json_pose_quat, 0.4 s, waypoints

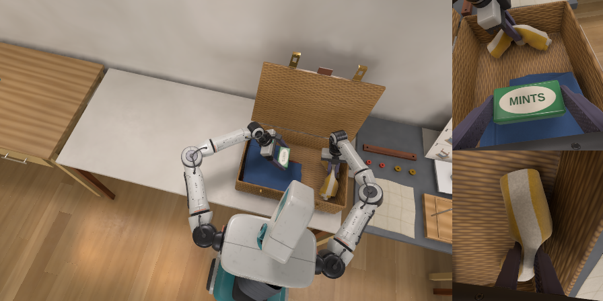R 522 -311 79, -30 -24 -92, -3 -97 26, 20. L 510 -38 178, -2 -66 -75, -100 2 0, 109. Base. Camera -113 155 1412, 43 7 -90, 21 -98 3
{"right": {"position": [0.522, -0.311, 0.079], "rotation": [0.127, 0.980, -0.032, -0.149], "gripper": 0.020}, "left": {"position": [0.510, -0.038, 0.178], "rotation": [0.251, 0.654, -0.670, 0.245], "gripper": 0.109}, "base": [0.000, 0.000, 0.000]}

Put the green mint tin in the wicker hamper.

{"right": {"position": [0.520, -0.325, 0.063], "rotation": [0.135, 0.979, -0.033, -0.149], "gripper": 0.018}, "left": {"position": [0.510, -0.038, 0.179], "gripper": 0.105}}
